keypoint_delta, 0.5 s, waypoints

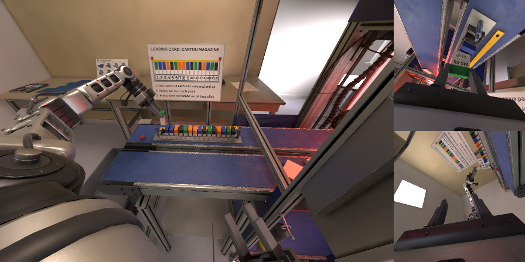R 90 319 111, -41 -26 88, -47 88 4, 57. L -175 319 547, 58 81 -7, -9 15 98, 43. Base. Head 36 38. Camera 1373, 0 61 79, 100 0 0

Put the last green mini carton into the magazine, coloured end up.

R500500500 L483526504513489504495507512 B500500500 E500500
